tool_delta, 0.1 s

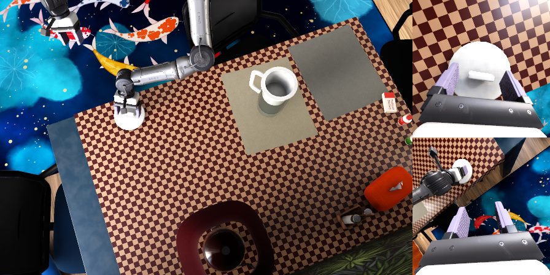R -520 1231 732, 15 87 -46, -98 21 8, 52. L -350 1494 530, -9 87 -49, -99 0 17, 82. Base. Camera 2297, 0 96 27, 100 0 0

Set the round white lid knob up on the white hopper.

L499501506500500500500 B500500500
